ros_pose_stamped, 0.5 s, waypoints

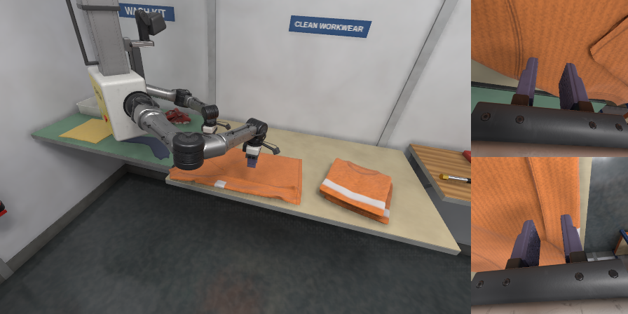R 375 -576 949, 0 0 -100, -79 -61 0, 30. L 377 -213 884, 0 0 -100, -78 -62 0, 30. Base. Camera -218 -1185 1555, 52 64 -57, 80 -60 5
right_pose: {position: {x: 0.3754, y: -0.5765, z: 0.9492}, orientation: {x: 0.898, y: -0.439, z: 0.002, w: 0.001}}
right_gripper: {position: 0.0297}
left_pose: {position: {x: 0.3768, y: -0.2133, z: 0.8838}, orientation: {x: 0.900, y: -0.436, z: 0.003, w: 0.000}}
left_gripper: {position: 0.0303}
base: {forward: 0.0000, left: 0.0000, turn_left: 0.000}

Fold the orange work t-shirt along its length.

base: {forward: 0.0542, left: 0.0404, turn_left: 0.000}
